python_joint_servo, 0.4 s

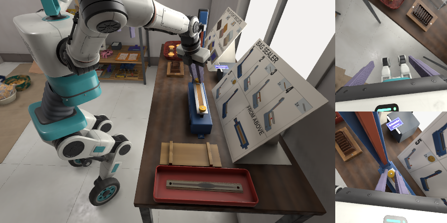R joints 3 130 -14 111 -57 47 7, 445 -456 102, 39 1 -92, 5 -100 1, 24. L joints 127 13 -92 89 -54 97 -102, 372 6 210, 0 0 -100, 0 -100 0, 128. Torso joints 213. Base. Camera -115 -870 504, 51 55 -66, 74 -67 1
right.servo_j([0.054, 2.262, -0.237, 1.931, -1.002, 0.819, 0.119])
right.gripper.move(0.024)
left.servo_j([2.214, 0.230, -1.598, 1.561, -0.943, 1.692, -1.780])
left.gripper.move(0.128)
torso.move(0.213)
base.move(0.000, 0.000, 0.000)

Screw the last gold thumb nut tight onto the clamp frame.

right.servo_j([-0.106, 2.561, -0.213, 2.000, -1.008, 0.689, 0.848])
right.gripper.move(0.016)
left.servo_j([2.216, 0.229, -1.597, 1.560, -0.942, 1.693, -1.779])
base.move(0.000, 0.000, -0.001)
